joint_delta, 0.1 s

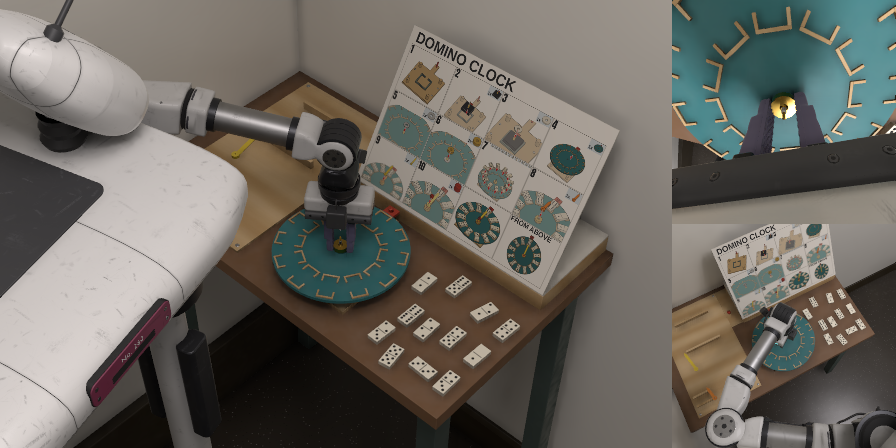R joints -47 94 99 120 91 81 88, 649 -87 44, 0 0 -100, 34 -94 0, 23. Torso joints 634. Base. Camera -527 -735 1422, 62 35 -70, 47 -88 -2

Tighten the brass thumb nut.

R500502501500499498600477 B500500500
